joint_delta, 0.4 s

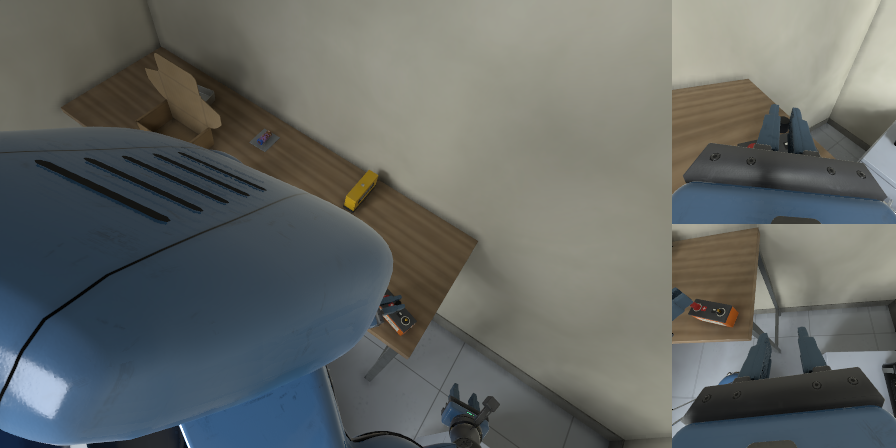R joints 22 -15 118 36 -74 128, 461 -234 186, 62 36 -70, 50 -87 0, 39. L joints -28 -16 86 51 18 127, 486 57 127, 96 -24 -15, -26 -96 -9, 16. Torso joints 801. Base. Camera 16 -130 1251, 35 39 -86, 84 -53 10

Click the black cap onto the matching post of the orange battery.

R499499501500500500500 L377609303552727560484 B500500500
